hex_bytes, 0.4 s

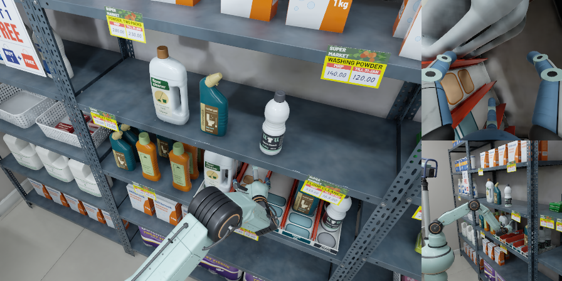R 164 940 793, -5 17 98, 86 -50 13, 134, tips 0 -75 147, 65 37 147, -65 37 147. Base. Camera 1071, 0 69 72, 100 0 0

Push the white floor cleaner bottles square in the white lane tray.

8087F580C8008008000ED800800800800800800800800800800800800
